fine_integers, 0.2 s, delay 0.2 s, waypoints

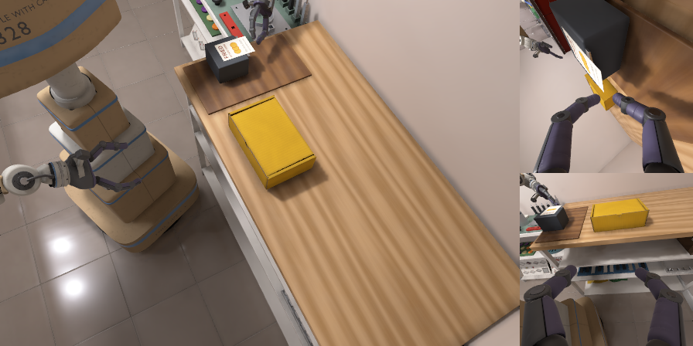R 391 -68 126, 29 83 -48, 90 -40 -14, 89, tips 0 -53 146, 0 52 147. L 311 534 95, 44 -80 -41, 21 53 -82, 18, tips 0 18 146, 0 -17 146. Base. Camera 883 -195 936, -25 37 -90, 76 65 6
39140,-6788,12645,-19374,-11444,-10253,8867,0,-5326,14597,0,5201,14660,31148,53384,9495,-477,22821,-13151,1755,0,1757,14573,0,-1658,14609,0,0,0

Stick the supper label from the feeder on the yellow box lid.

39134,-6785,12646,-19365,-11436,-10261,8848,0,-5345,14594,0,5200,14643,29932,50476,8730,-531,22770,-13202,1920,0,1840,14649,0,-1826,14676,-4,4,-1
